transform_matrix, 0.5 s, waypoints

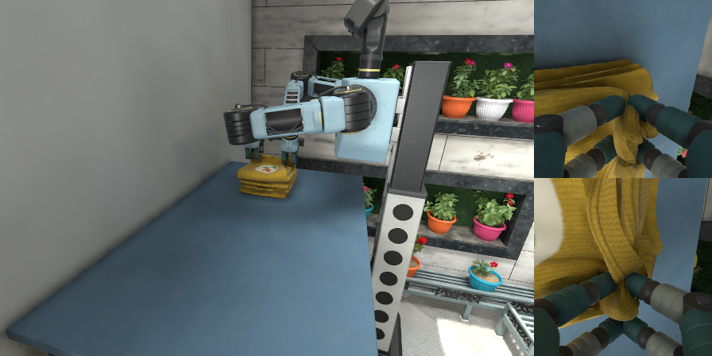R 316 -97 106, 9 -45 -89, 11 -88 46, 2, tips 19 -11 129, 19 7 129, -19 5 128, -19 -5 128. L 462 -79 107, 3 -46 -89, 14 -88 46, 0, tips 18 11 129, 19 -6 128, -19 -9 129, -19 12 130. Base. Camera 3 981 459, 33 -87 -36, -93 -37 2
right matrix: 0.990 0.107 0.091 0.316 0.138 -0.880 -0.454 -0.097 0.032 0.462 -0.886 0.106; gripper: 0.002; thumb: 0.019 -0.011 0.129; index: 0.019 0.007 0.129; middle: -0.019 0.005 0.128; ring: -0.019 -0.005 0.128
left matrix: 0.990 0.137 0.030 0.462 0.135 -0.876 -0.462 -0.079 -0.037 0.462 -0.886 0.107; gripper: 0.000; thumb: 0.018 0.011 0.129; index: 0.019 -0.006 0.128; middle: -0.019 -0.009 0.129; ring: -0.019 0.012 0.130
base: 0.000 0.000 0.000

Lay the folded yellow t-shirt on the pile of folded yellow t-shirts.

right matrix: 0.991 0.103 0.091 0.317 0.133 -0.878 -0.459 -0.097 0.033 0.467 -0.884 0.101; gripper: 0.000; thumb: 0.018 0.007 0.120; index: 0.019 -0.018 0.112; middle: -0.019 -0.019 0.112; ring: -0.019 0.019 0.112
left matrix: 0.990 0.135 0.035 0.462 0.135 -0.871 -0.473 -0.079 -0.033 0.473 -0.881 0.102; thumb: 0.019 -0.006 0.120; index: 0.019 0.019 0.112; middle: -0.019 0.018 0.111; ring: -0.019 -0.018 0.111
base: 0.000 0.000 -0.001
